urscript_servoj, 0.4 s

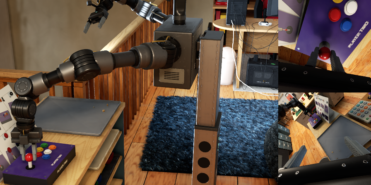R joints 98 47 -67 91 -67 36 -84, 569 -179 1298, 8 82 -57, 87 -33 -36, 110. L joints 100 53 -142 47 -59 33 -166, 512 683 964, 0 0 -100, -97 -24 0, 32. Torso joints 816. Camera -294 1952 1784, 25 -90 -36, -96 -27 0
servoj([1.7110, 0.8167, -1.1749, 1.5944, -1.1740, 0.6300, -1.4712]) # right
rq_move(0) # right
servoj([1.7513, 0.9299, -2.4730, 0.8245, -1.0371, 0.5750, -2.8912]) # left
rq_move(180) # left
set_torso([0.816])

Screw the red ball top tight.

servoj([1.7457, 0.9300, -2.4606, 0.8176, -1.0466, 0.5712, -2.8532]) # left
rq_move(146) # left
